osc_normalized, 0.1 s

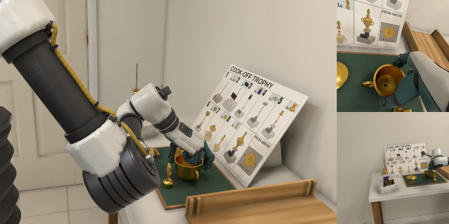R 349 -513 65, 26 -4 -97, -18 -98 0, 77, tips 15 -2 124, 24 90 125, 6 91 125, -10 40 66, -22 39 60. Base. Camera -458 -440 498, 94 -1 -34, 1 -100 6

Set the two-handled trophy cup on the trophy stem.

[0.000, 0.000, 0.000, 0.000, 0.000, 0.000, -0.57, 0.000, 0.000, 0.000, -0.006, 0.000, 0.000, 0.000, -0.014, 0.000, 0.000, 0.000, 0.000, 0.000, 0.000, 0.000, 0.000, 0.000, 0.000]
